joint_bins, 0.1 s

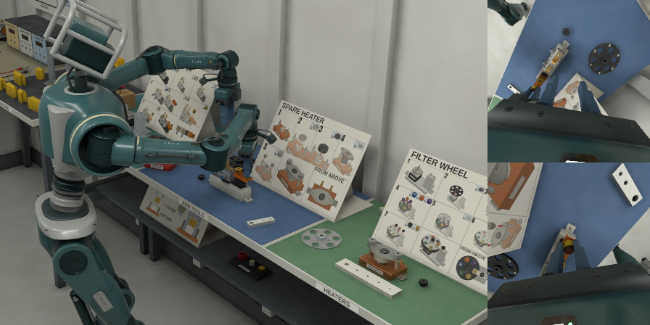R joints 81 13 -80 68 -101 94 84, 545 -44 106, 1 0 -100, -49 -87 -1, 19. L joints 101 25 -88 77 -82 98 -172, 528 117 235, 1 -1 -100, 70 71 0, 38. Torso joints 444. Base. Camera -251 -2197 1193, 31 85 -42, 94 -34 1

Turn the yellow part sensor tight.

126 129 131 130 126 128 171 1 128 128 128 128 128 128 128 89 128 128 128 128
